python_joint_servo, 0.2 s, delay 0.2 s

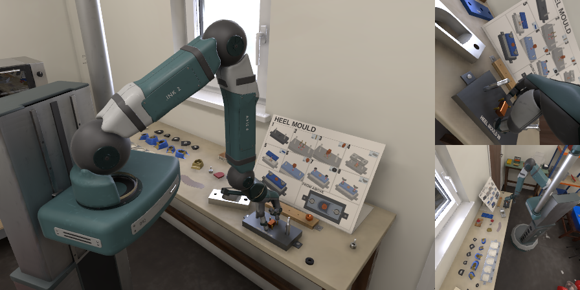R joints -49 52 126 -38 -24, 365 345 37, 25 -10 -96, 38 93 0, 31, tips 15 15 124, 15 78 125, 6 43 74. Torso joints 730. Base. Camera 479 -449 682, -31 85 -43, 94 34 -2
arm.servo_j([-0.847, 0.902, 2.205, -0.660, -0.426])
arm.gripper.move(0.031)
arm.move_thumb(0.015, 0.015, 0.124)
arm.move_index(0.015, 0.078, 0.125)
arm.move_middle(0.006, 0.043, 0.074)
torso.move(0.730)
base.move(0.000, 0.000, 0.000)

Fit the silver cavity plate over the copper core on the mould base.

arm.servo_j([-0.849, 0.843, 2.234, -0.629, -0.425])
arm.gripper.move(0.040)
arm.move_thumb(0.015, 0.009, 0.124)
arm.move_index(0.015, 0.084, 0.125)
